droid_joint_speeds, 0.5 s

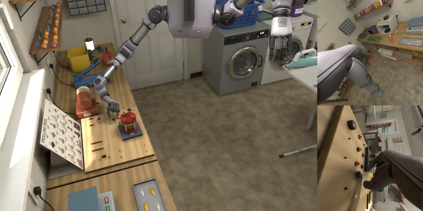R joints 3 43 58 116 -65 -154, 448 -471 63, 74 10 -67, 1 99 17, 19, tips 14 23 125, 23 70 125, 5 43 74, -11 40 66, -27 38 59. L joints -23 142 75 -27 43 166, 592 425 635, 0 0 -100, -100 0 0, 96, tips 15 12 123, 26 -105 124, 5 -106 125, -16 -106 122, -40 -102 103. Torso joints 754. Base. Camera 1687 240 1127, -77 -24 -59, -24 97 -7

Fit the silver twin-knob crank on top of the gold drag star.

[0.22, -0.12, -0.39, -0.10, -0.13, -0.20, 0.81, 0.000, 0.003, 0.000, 0.000, -0.003, 0.002, 0.000, 0.002, 0.000, 0.000, 0.000, 0.000, 0.000, 0.000, 0.000, 0.00, 0.00, 0.00, 0.00, 0.00, 0.00, 0.00, 0.000, 0.000, 0.000, 0.000, 0.000, 0.000, 0.000, 0.000, 0.000, 0.000, 0.000, 0.000, 0.000, 0.000, 0.000, 0.000, 0.000, 0.000, 0.000]
